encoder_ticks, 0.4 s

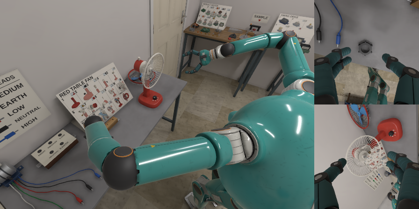R joints 122 69 -93 116 -120 30 91, 582 -22 326, 62 59 -51, -70 13 -70, 89, tips 0 -54 146, 12 53 147, -12 52 147. L joints 58 107 -65 90 -73 64 -48, 386 590 87, 0 1 -100, 69 -73 -1, 67, tips 0 43 146, 12 -42 147, -12 -41 146. Torso joints 434. Base. Camera -34 554 796, 60 -36 -71, -50 -87 2
3439,2836,992,3363,681,2390,3087,89,0,-54,146,12,53,147,-12,52,147,2706,3266,1307,3073,1218,2775,1497,67,0,43,146,12,-42,147,-12,-41,146,434,0,0,2048

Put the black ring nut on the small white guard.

3439,2836,992,3363,681,2390,3087,89,0,-54,146,12,53,147,-12,53,147,2656,3230,1280,3076,1201,2689,1519,53,0,32,145,12,-33,147,-12,-33,146,434,0,0,2048
